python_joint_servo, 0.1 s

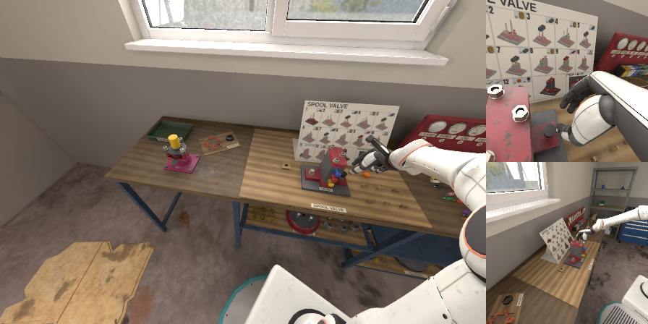R joints 2 14 107 21 24 -11, 710 63 125, 6 33 -94, 98 -21 -1, 35, tips 21 38 176, 34 94 178, 9 94 178, -14 57 94, -30 56 85. Torso joints 470. Base. Camera 7 203 687, 56 40 -73, 58 -82 0
arm.servo_j([0.030, 0.250, 1.863, 0.362, 0.421, -0.195])
arm.gripper.move(0.035)
arm.move_thumb(0.021, 0.038, 0.176)
arm.move_index(0.034, 0.094, 0.178)
arm.move_middle(0.009, 0.094, 0.178)
arm.move_ring(-0.014, 0.057, 0.094)
arm.move_little(-0.030, 0.056, 0.085)
torso.move(0.470)
base.move(0.000, 0.000, 0.000)

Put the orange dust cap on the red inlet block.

arm.servo_j([0.045, 0.266, 1.833, 0.364, 0.438, -0.215])
arm.move_index(0.034, 0.095, 0.178)
arm.move_middle(0.009, 0.095, 0.178)
arm.move_little(-0.030, 0.056, 0.084)
